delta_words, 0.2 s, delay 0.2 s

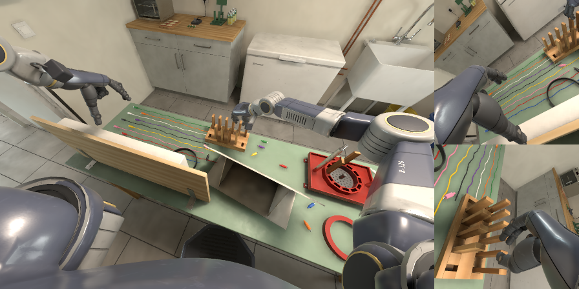R 115 524 517, 12 96 24, -80 -5 59, 20, tips 15 29 125, 24 64 126, 7 64 125, -10 40 66, -22 40 59. L -319 294 349, 0 100 0, -32 0 -95, 96, tips 15 12 123, 23 -106 124, 6 -106 125, -10 -40 66, -21 -39 60. Base. Camera 1466, 0 81 58, 100 0 0

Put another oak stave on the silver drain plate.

R left 106 down 4 away 17 ccw 15 open 1t500500500i500500500m500500500r500500500l500500499 L right 0t500500500i500500500m500500500l500500500 B500500500
